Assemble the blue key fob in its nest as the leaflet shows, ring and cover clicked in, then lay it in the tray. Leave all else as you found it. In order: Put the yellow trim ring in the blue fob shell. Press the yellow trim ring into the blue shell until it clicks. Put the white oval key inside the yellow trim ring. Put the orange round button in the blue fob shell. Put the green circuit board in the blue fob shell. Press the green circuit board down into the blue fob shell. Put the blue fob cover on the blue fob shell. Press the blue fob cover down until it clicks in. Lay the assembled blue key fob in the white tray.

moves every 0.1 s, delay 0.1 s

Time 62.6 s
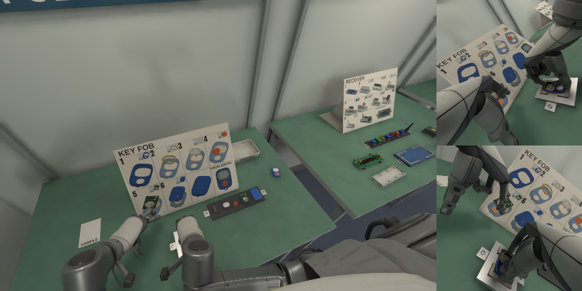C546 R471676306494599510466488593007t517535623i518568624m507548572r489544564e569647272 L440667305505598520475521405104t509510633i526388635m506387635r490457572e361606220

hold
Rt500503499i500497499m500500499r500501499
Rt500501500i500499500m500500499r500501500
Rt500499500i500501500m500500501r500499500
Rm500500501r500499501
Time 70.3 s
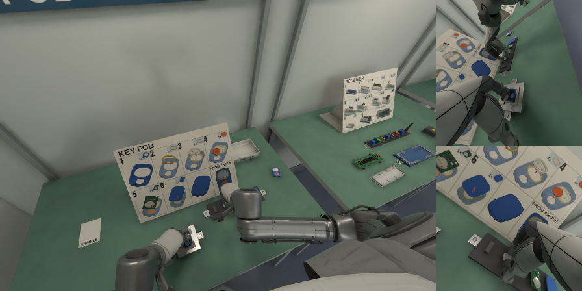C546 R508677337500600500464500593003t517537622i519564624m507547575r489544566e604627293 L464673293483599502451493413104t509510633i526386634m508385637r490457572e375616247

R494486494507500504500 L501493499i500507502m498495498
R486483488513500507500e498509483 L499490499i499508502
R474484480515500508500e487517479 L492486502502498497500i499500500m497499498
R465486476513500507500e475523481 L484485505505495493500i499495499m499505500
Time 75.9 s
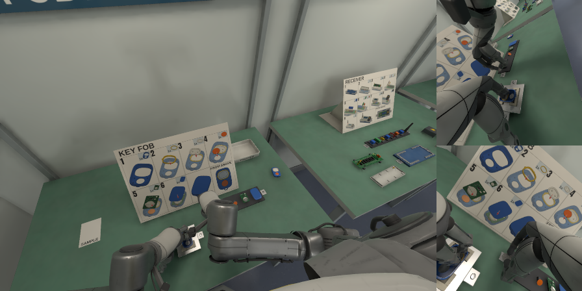C546 R489670324500600500465500594003t517537623i519564624m507548574r489545565e583640287 L464674294494600498450495413104t509510633i524386634m507388635r490457572e371612247

Rt499504499 L499517500i504503501
Rt499504498 Lm499495500
Rt499504498 L500513500494499506500i505503501
Rt499504498 L500507499495500509500i505504501m498495500
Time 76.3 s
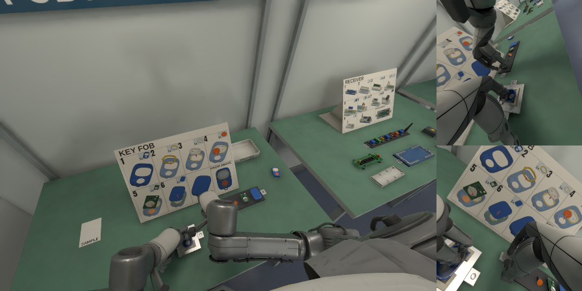C546 R489670325500600500465500594003t517537623i519564624m507548574r489545565e583640287 L464675294495600500450497413104t509510633i524386634m507389635r490457572e371613246

Rt499504499 L501501499496500511500
Rt499504499 L502498499497500512500i505505502m498495499
Rt499504499 L502496499499501511500i505506502
Rt499504499 L502495498500501509500m497495499
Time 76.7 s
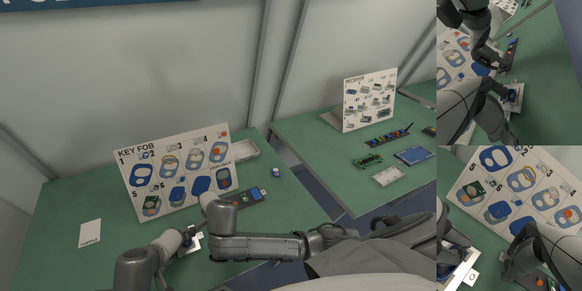C546 R489670324500600500465500594003t517537622i519564624m507548574r489545565e583640286 L464674293486599500451493413104t509510633i525386634m508388636r490457572e374614248

Rt499504499 L502494498500500506500
Rt499504499 L501491498500500504500e504497511
Rt499504499 L497488500501499500500i498498500m499499500
Rt499504498 L490486503503497496500i496497499m501502500
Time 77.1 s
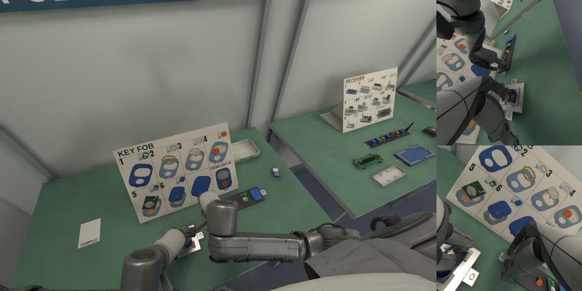C546 R489670324500600500465500594003t517537623i519564624m507548574r489545565e583640286 L464671292478597502451490413104t509510633i530391636m505384635r490457572e376615252

R496500497t499504498 L480487507505493492500i497497499m502504500
R487499494t499504499 L469490511507490489500
R480499492t499504499 L462493514509489487500i500496499
R477500491t499504499 L459497515510489486500e471479451
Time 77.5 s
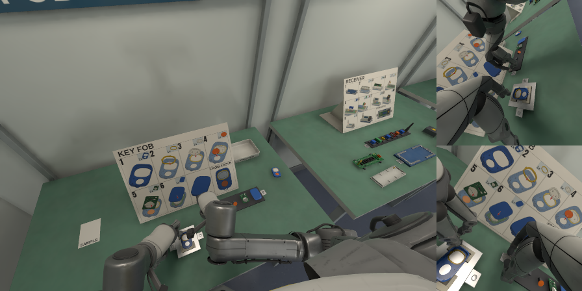C546 R487670323500600500465500594003t517537622i519564624m507548574r489545565e581641285 L457666295487599506459500409104t509510633i526391636m507387635r490457572e368610244

R478500490t499504499 L463499513510491487500e478482456
R478499490t499504499 L470500510508493490500
R482499492t499504498 L481500506505495494500
Rt499504498 L492500502503497497500
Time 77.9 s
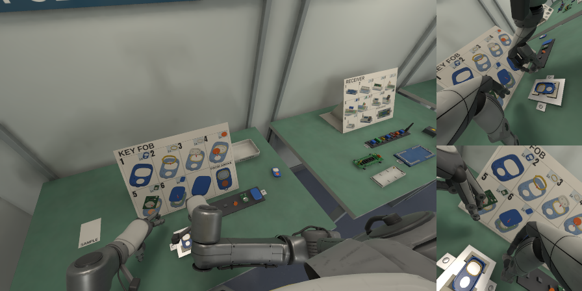C546 R478670319500600500465500594003t517537623i519564624m507548574r489545565e572644285 L443665302503598518472518406104t509510633i526387635m507387635r490457572e359603226

Rt499504498 L499500500
Rt499504499
Rt499504499
Rt499504499
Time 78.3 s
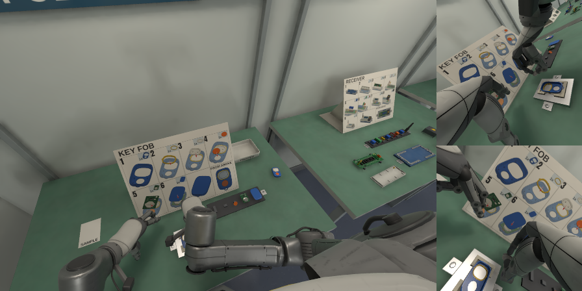C546 R476670318500600500465500594003t517537622i519564624m507548574r489545565e569644285 L441665303505598520475521405104t509510633i526387635m507387635r490457572e359602223

R500500499t499504499
R501500499t499504499
Rt499504499
Rt499504499
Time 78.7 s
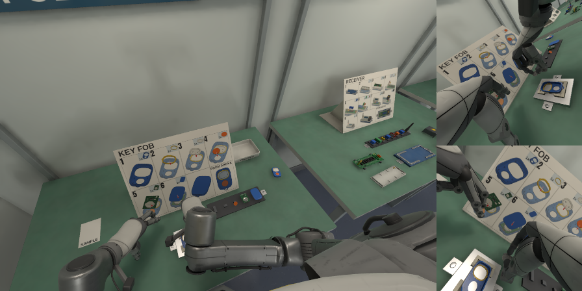C546 R476670318500600500465500594003t517537623i519564624m507548574r489545565e569644285 L441665303505598520475521405104t509510633i526387635m507387635r490457572e359602223

Rt499504498
Rt499504498
Rt499504498
Rt499504499
Rt499504499
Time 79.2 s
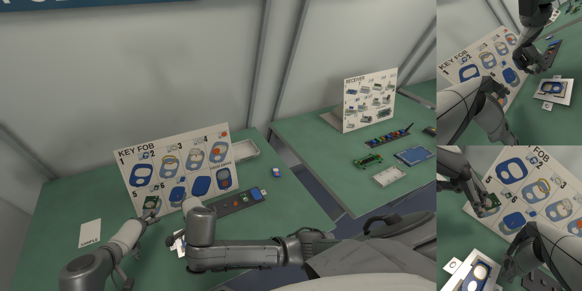C546 R476670318500600500465500594003t517537622i519564624m507548574r489545565e569644285 L441665303505598520475521405104t509510633i526387635m507387635r490457572e359602223

Rt499504499
Rt499504499
Rt499504499
R500500495501500502500t499504499
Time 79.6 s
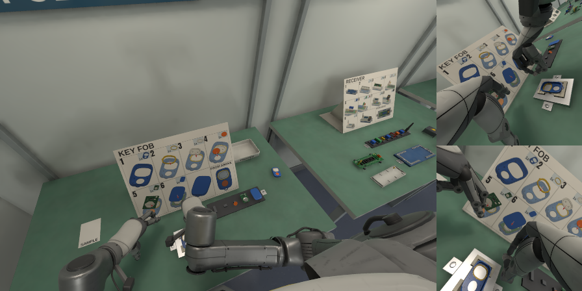C546 R476670318500600500465500594003t517537623i519564624m507548574r489545565e569644285 L441665303505598520475521405104t509510633i526387635m507387635r490457572e359602223

R498501488503500505500t499504499e507500493
R496503478505501510500t499504498
R494505471507501514500t499504498
R495510473506501513500t499504498
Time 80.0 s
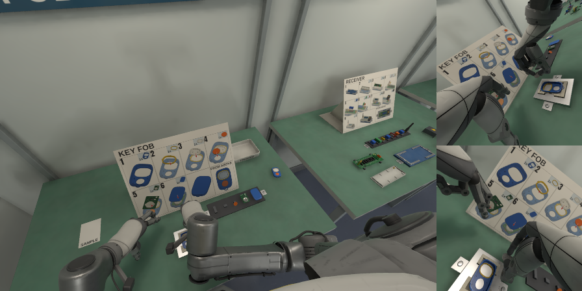C546 R474671314493600504466494594003t517537623i519564624m507548574r489545565e571645281 L441666302505598520475521405104t509510633i526387635m507387635r490457572e359603223

R496513480504500510500t499504499
R499513490502500505500t499504499
R500508497t499504499
R501504499500500501500t499504499
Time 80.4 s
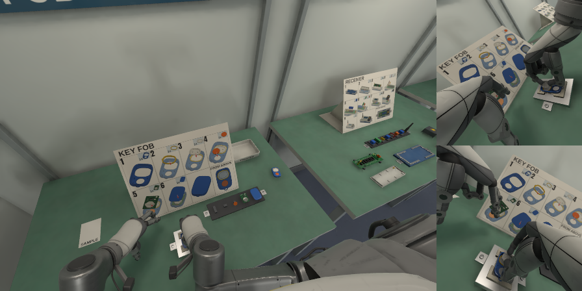C546 R471675306480597510468483593003t517537622i519564624m507548574r489545565e576646272 L441666303505598520475521405104t509510633i526387635m507387635r490457572e359603223

Rt499504499
Rt499504499
Rt499504499
Rt499504499i500497499
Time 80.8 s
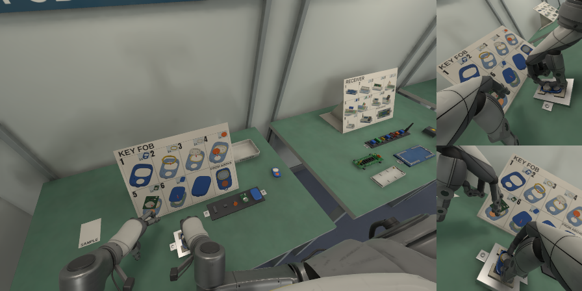C546 R471676306479597510468483593003t517537623i519564624m507548574r489545565e577646272 L441666303505598520475521405104t509510633i526387635m507387635r490457572e359603223

Rt499501499i500499499
Rt500499500i500501500
hold
Rt500498500i500501500
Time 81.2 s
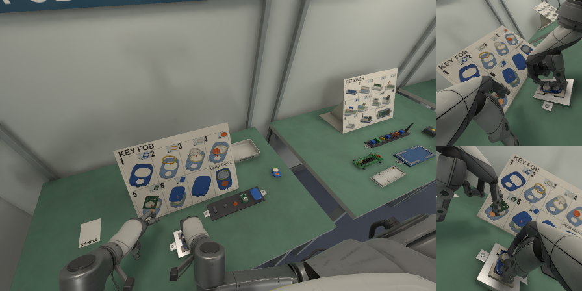C546 R471676306479597510468483593003t517537622i519564624m507548574r489545565e577646272 L441666303505598520475521405104t509510633i526387635m507387635r490457572e359603223

Ri500502500
Rt500496500i500503500
Rt499495500
hold
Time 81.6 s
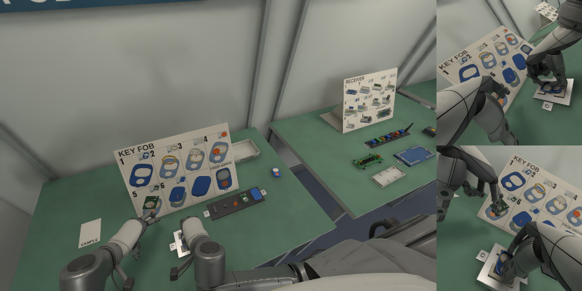C546 R471676306479597510468483593006t517535622i519567624m507548574r489545565e577646272 L441666303505598520475521405104t509510633i526387635m507387635r490457572e359603223

Rt499496501
hold
R501498499
R501495500501500500500
R509489504505500502500e510497505
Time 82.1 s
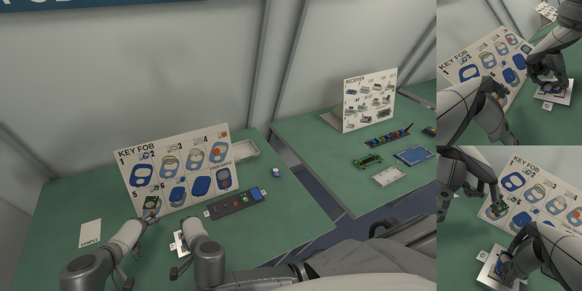C546 R471676306479597510468483593010t516531623i519568624m507548574r489545565e577646272 L441666303505598520475521405104t509510633i526387635m507387635r490457572e359603223

R519484510510500504500t500502500m500500503r500499502e523492507
R532485518511500504500m500499504r500499504e536487508
R540488525510500502500t501503499m500500505r500499505e543481510
R546491530507500500500e545477513
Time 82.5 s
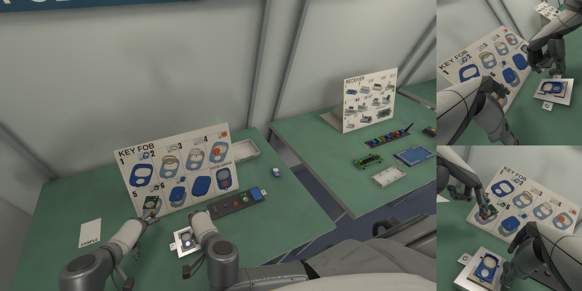C546 R480670312476594522469471591009t517532623i519568624m507547577r489544568e585643274 L441665303505598520475521405104t509510633i526387635m507387635r490457572e359602223

R547493532504500498500m500500502r500500502e544474516
R546495532499501495500e540472519
R545496533496501493500m500500501e534470523
R545497534492501491500e531467529
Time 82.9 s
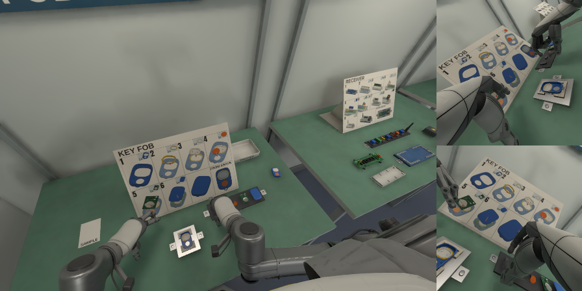C546 R499668325480595524468470590008t517533622i519568624m507547580r489543571e603633280 L441666303505598520475521405104t509510633i526387635m507387635r490457572e358603223

R544500533488500489500e527464534
R536503528485500487500e516467536
R526506522484500487500e505474535
R514504512489500491500e499485524
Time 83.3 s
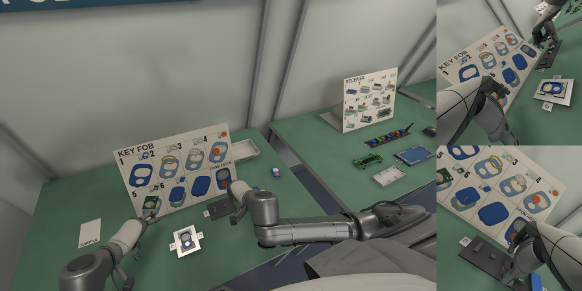C546 R515669337495600507465492593008t517533622i519568624m507547580r489543571e614618292 L440665303505598520475521405104t509510633i526387635m507387635r490457572e358603223

Re499494511
R501499499
hold
hold
